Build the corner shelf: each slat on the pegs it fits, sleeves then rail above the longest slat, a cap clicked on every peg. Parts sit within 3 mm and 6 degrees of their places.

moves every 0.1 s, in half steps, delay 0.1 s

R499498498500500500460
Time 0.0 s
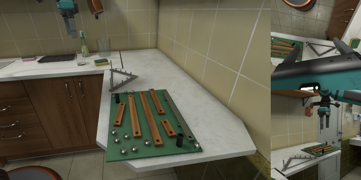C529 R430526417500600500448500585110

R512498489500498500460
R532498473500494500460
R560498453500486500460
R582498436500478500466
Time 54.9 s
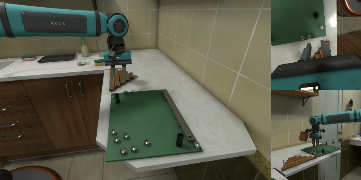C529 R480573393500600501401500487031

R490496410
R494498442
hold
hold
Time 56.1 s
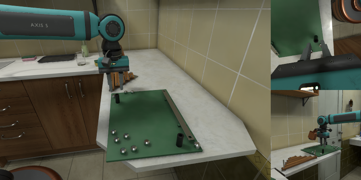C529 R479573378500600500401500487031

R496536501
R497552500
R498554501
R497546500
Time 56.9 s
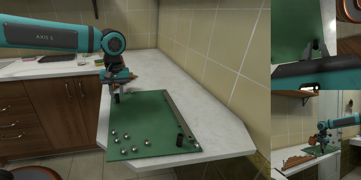C529 R479585379499600500401499487026

hold
hold
R497496500499502498473
hold
hold
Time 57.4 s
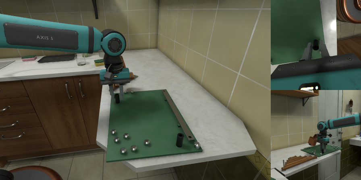C529 R479585379500600500401500487016

hold
R498484501
R498460501
R498426504
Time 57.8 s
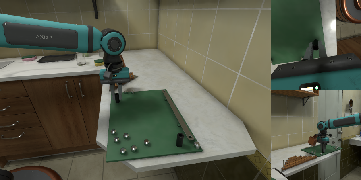C529 R479583379500600500401500488016

R496396511
R491394534
R483414570
R476446605
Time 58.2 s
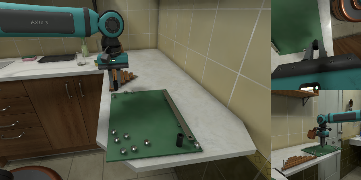C529 R478567384500600500401500488016

R472472626
R469488636
R467494637503498500500
R467498637
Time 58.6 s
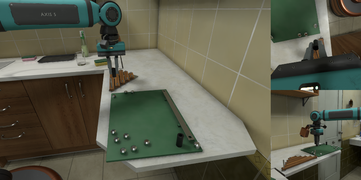C529 R474564405500600499401500487016

R467498637
R469500638
R469500638
R469500638
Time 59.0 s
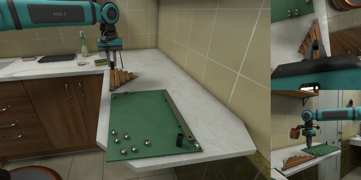C529 R469564428500600500401500487016

R467498637
R469498638
R469498638
R469500638
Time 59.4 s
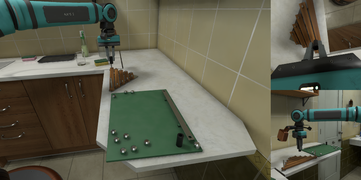C529 R464564451500600500401500487016

R469500636
R471498624
R475498606
R482498576
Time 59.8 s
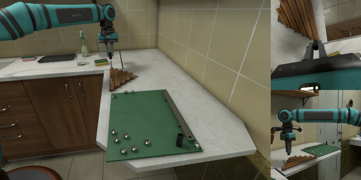C529 R459564473500600500401500487016

R490498543
hold
hold
hold
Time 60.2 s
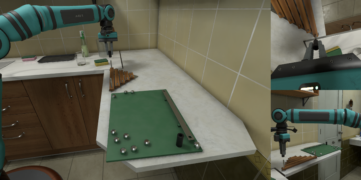C529 R458564478500600500401500487016

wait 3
R501496494
hold
hold
R500496497
hold
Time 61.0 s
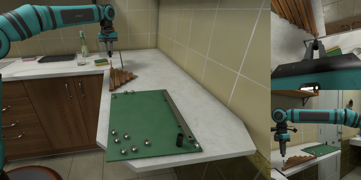C529 R459564478500600500401500487016

hold
R499514496
R499530496
R499538496
R499534498
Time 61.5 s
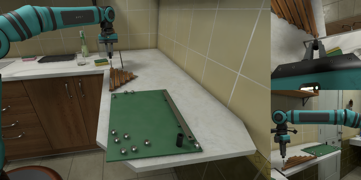C529 R459568478500600500401500487016

R499540498
R499548498
R500556497
R500556497
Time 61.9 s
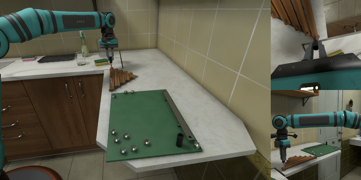C529 R459576478500600500401500487016

R499544496
R498530497
R498514497
hold
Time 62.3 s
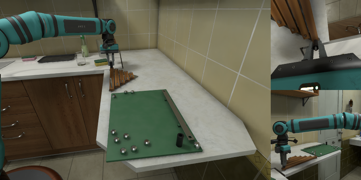C529 R458583478500600500401500487016

hold
hold
R500498497500502500511
hold
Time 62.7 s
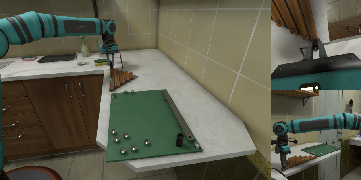C529 R458583478500600500401500487027

hold
hold
R499492498
R499470498
R499442496
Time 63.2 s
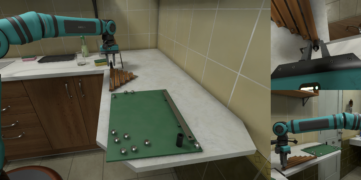C529 R459583478500600500401500488027

R505414484
R512402466
R530422433
R544452402
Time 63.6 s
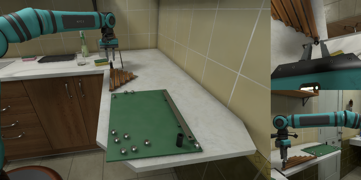C529 R460570475500600500401500488027

R555478379
R556490371
R557496370
R559496368
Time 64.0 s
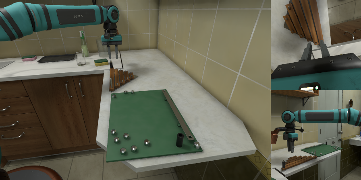C529 R468566456500600501401500488027

R559498368
R559496368
R559498368
R558498367
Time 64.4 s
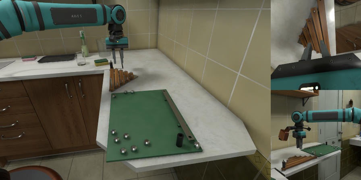C529 R478566435500600501401500488027

R559498368
R559498368
R559498368
R559498368
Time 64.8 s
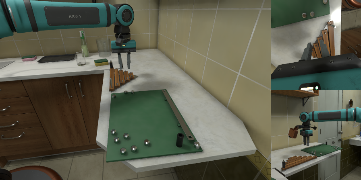C529 R489566411500600501401500488027

R557496370
R557498370
R557498370
R559498368
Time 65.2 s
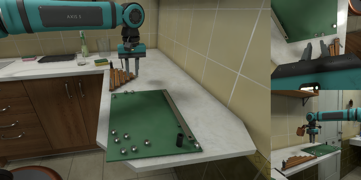C529 R498566392500600501401500488027

R559498368
R559498368
R557498370
R559498371
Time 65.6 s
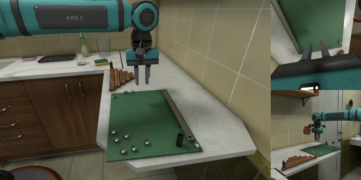C529 R508566370500600501401500488027

R559498371
R557498370
R557496370
R557498370
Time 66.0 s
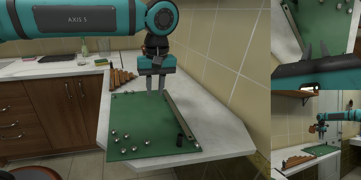C529 R517566348500600501401500488027

R557504372
R556514378
R544532402
R530544433
